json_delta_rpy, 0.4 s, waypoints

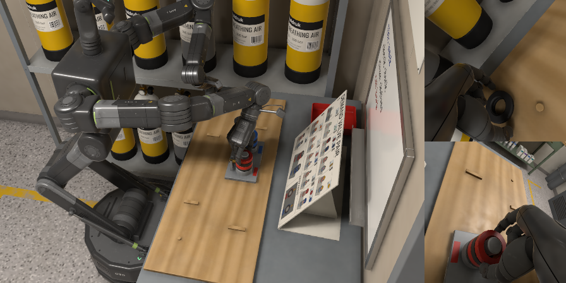R 544 -95 920, 0 0 -100, -37 -93 0, 35, tips 15 13 124, 15 81 125, 6 45 62, -10 43 56, -22 42 51. L 349 258 849, 0 0 -100, -31 -95 0, 46, tips 15 -5 124, 15 -88 125, 7 -44 74, -10 -40 66, -21 -39 60. Base. Camera 734 -1142 2049, -20 68 -70, 97 23 -5

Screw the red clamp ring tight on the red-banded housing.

{"right": {"position": {"x": -0.3, "y": -1.2, "z": 0.5}, "rotation": {"roll": 0.1, "pitch": 0.2, "yaw": 46.9}, "grip": 0.47, "thumb": {"thumb_x": -0.1, "thumb_y": -7.5, "thumb_z": 0.0}, "index": {"index_x": 0.9, "index_y": 7.2, "index_z": 0.0}, "middle": {"middle_x": 0.0, "middle_y": -2.2, "middle_z": 7.5}, "ring": {"ring_x": 0.0, "ring_y": -1.7, "ring_z": 5.3}, "little": {"little_x": 1.0, "little_y": -2.7, "little_z": 4.2}}, "left": {"position": {"x": -0.3, "y": 0.0, "z": 0.4}, "thumb": {"thumb_x": 0.2, "thumb_y": -0.3, "thumb_z": 0.0}, "index": {"index_x": 0.0, "index_y": 0.2, "index_z": 0.0}, "middle": {"middle_x": 0.0, "middle_y": 0.0, "middle_z": 0.1}, "ring": {"ring_x": -0.1, "ring_y": 0.2, "ring_z": -0.7}, "little": {"little_x": 0.3, "little_y": 0.1, "little_z": 0.1}}}
